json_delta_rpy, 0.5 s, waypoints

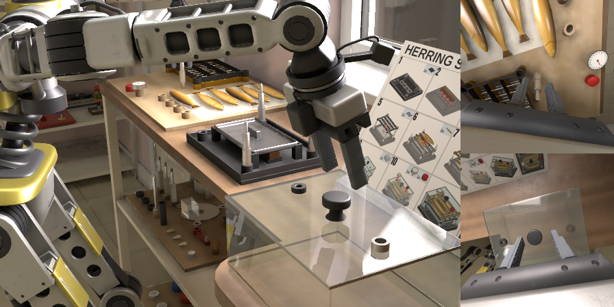R 536 -537 203, 28 12 -95, 39 -92 0, 55. L 301 544 87, 0 0 -100, -99 13 0, 34. Base. Camera 365 -1313 539, 3 93 -37, 100 -5 -3

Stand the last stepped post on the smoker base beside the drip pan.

{"right": {"position": {"x": -0.2, "y": -0.2, "z": 0.0}}, "left": {"position": {"x": 0.5, "y": -0.4, "z": -4.5}, "grip": 0.00}, "base": {"forward": -0.1, "left": 0.0, "turn_left": 0.0}}
